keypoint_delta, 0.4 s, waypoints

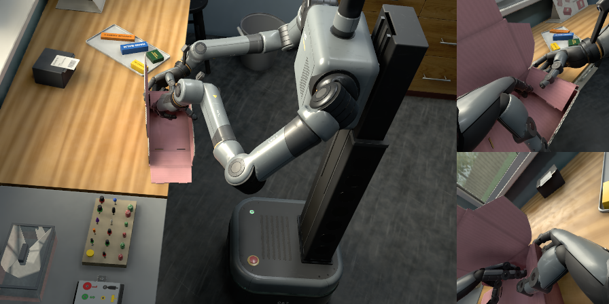R -101 1281 1379, -8 23 -97, -93 34 15, 47, tips 20 4 124, 28 91 125, 6 44 72, -13 41 64. L -39 1279 1307, 26 94 23, 92 -17 -36, 96, tips 16 26 116, 30 -110 122, 6 -107 124, -12 -32 89. Base. Camera 2095, 8 74 67, 99 -11 0

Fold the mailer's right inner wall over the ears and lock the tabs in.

R495501497508502503516500495t497501500i500497501m500500501r500500500 L499506505504497502502500498t501490505i500503501m500500500r500500500 B500500500
